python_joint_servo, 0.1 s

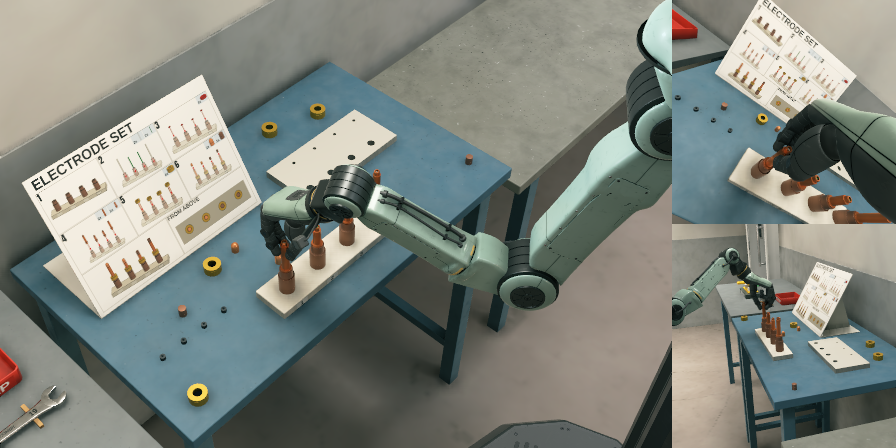R joints -15 14 108 -20 -88 29, 641 96 138, 5 1 -100, 94 -32 4, 6, tips 19 43 148, 31 67 150, 7 68 149, -14 51 67. Torso joints 734. Base. Camera 103 1056 1402, 28 -62 -74, -91 -41 0
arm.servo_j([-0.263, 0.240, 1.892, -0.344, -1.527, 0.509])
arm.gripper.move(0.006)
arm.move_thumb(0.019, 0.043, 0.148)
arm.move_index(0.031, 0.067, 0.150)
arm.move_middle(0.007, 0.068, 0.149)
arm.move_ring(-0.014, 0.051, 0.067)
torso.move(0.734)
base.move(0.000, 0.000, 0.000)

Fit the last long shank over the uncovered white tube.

arm.servo_j([-0.263, 0.239, 1.891, -0.344, -1.526, 0.510])
arm.gripper.move(0.008)
arm.move_thumb(0.020, 0.042, 0.148)
arm.move_index(0.030, 0.069, 0.150)
arm.move_middle(0.007, 0.070, 0.149)
